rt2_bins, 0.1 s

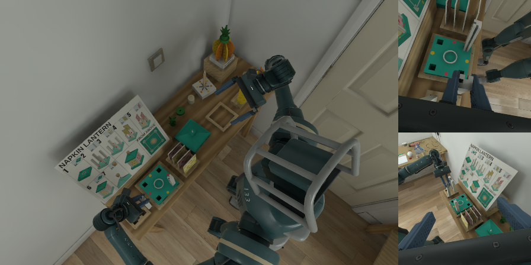R 300 -171 501, 57 62 -54, 78 -62 11, 110. L 470 206 182, -21 -59 -78, -96 27 6, 19. Base. Camera 205 239 1247, 17 -35 -92, -90 -44 1

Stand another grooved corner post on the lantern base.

0 128 128 128 128 128 128 0 125 114 127 130 129 128 255 128 128 128
